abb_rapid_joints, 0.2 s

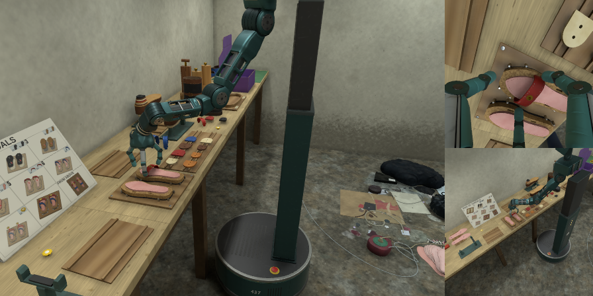R joints -49 32 61 -35 -72 -120, 463 346 857, 0 -1 -100, -99 13 0, 91, tips 0 -54 153, 47 27 152, -47 27 152. Torso joints 742. Base. Camera -80 1336 1465, 20 -88 -44, -97 -22 0
MoveAbsJ [-49.0,32.2,61.3,-34.7,-72.4,-119.6], vmax, fine, tool0;
g_MoveTo 91.0;
Set_thumb [0.0,-53.6,152.8];
Set_index [46.7,26.9,152.3];
Set_middle [-46.8,27.0,152.4];
Set_torso [742.5];
Set_base [0.0,0.0,0.0];

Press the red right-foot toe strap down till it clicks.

MoveAbsJ [-49.0,32.1,64.7,-34.1,-75.1,-121.6], vmax, fine, tool0;
g_MoveTo 83.7;
Set_thumb [0.0,-48.6,152.8];
Set_index [41.7,23.9,152.3];
Set_middle [-41.8,24.0,152.4];
